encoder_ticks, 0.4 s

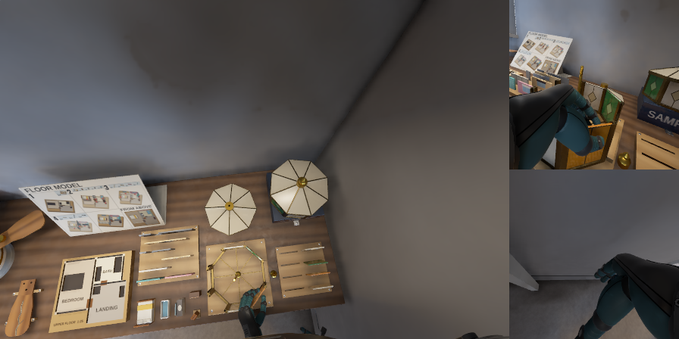R joints -36 -2 -10 36 115 21 16, -157 -222 627, 22 31 -93, -50 -78 -38, 96, tips 15 -12 123, 21 106 124, 4 106 125, -13 107 122. L joints -39 8 -58 71 67 69 -1, 60 -7 862, 58 -45 -68, -73 -66 -18, 17, tips 15 -31 124, 21 -63 126, 3 -63 125, -12 -63 122. Torso joints 681. Base. Head -7 69. Camera 216 -7 1740, 36 -4 -93, -12 -99 0
1636,2028,1934,2457,3355,2292,2228,96,15,-12,123,21,106,124,4,106,125,-13,107,122,1599,2144,1393,2860,2809,2831,2038,17,15,-31,124,21,-63,126,3,-63,125,-12,-63,122,681,0,0,2048,1971,2830

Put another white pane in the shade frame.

1634,2027,1935,2462,3359,2293,2222,96,15,-12,123,21,106,124,4,106,125,-13,107,122,1553,2185,1387,2990,2819,2811,1957,18,15,-30,124,21,-63,126,3,-64,125,-12,-63,121,681,0,0,2048,1971,2830
